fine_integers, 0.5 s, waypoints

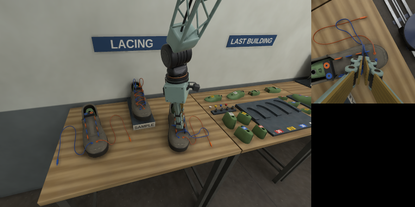R 765 -99 115, -5 -16 -99, -81 59 -6, 5. Camera 305 176 585, 79 -25 -56, -28 -96 3
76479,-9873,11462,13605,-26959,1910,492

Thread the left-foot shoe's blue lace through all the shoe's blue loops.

76526,-9962,11422,13827,-27422,1478,1992
